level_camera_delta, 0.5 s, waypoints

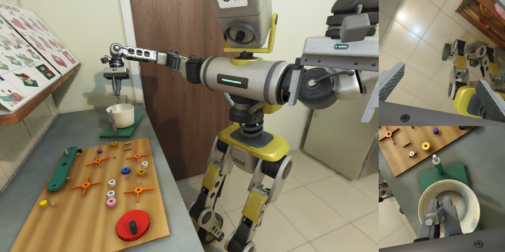R -364 251 902, -1 88 -48, -100 1 3, 8. L 257 132 339, 0 100 0, -67 0 74, 110. Base. Camera 441, -1 44 90, 100 3 0

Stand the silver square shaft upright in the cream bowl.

R499574510501498500493 L500500500
